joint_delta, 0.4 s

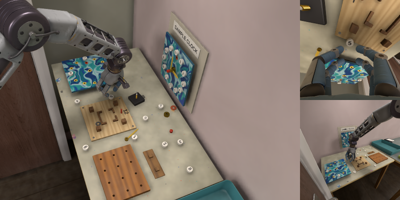R joints -19 45 87 21 52 160, 866 268 859, -12 25 -96, -91 -42 0, 29, tips 18 -22 146, 18 22 146, -18 23 146, -18 -22 146. Torso joints 371. Base. Camera 630 -572 1723, 32 60 -73, 91 -40 7

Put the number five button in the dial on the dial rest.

R500511502504488494499t500500500i500500500m500499500r500501500 B500500500
